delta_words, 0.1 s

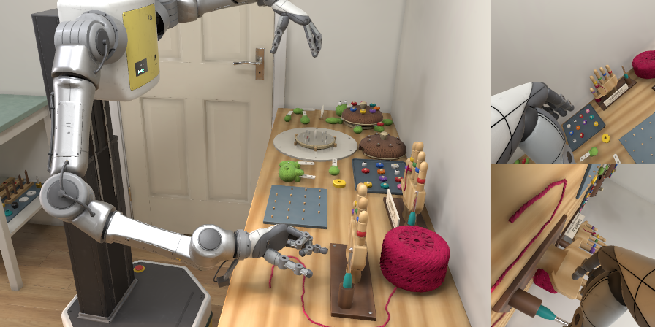R 147 631 832, 88 15 -46, 47 -2 88, 58, tips 10 1 136, 21 103 137, 6 49 101, -11 43 71. L 141 292 1376, 0 100 0, -98 0 22, 104, tips 9 10 133, 25 -112 135, 6 -113 135, -11 -113 131. Base. Camera 731, 0 43 90, 100 0 0

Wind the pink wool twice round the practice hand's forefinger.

R right 0 open 15t499488497i495509497m501497483r500500500 B500500500
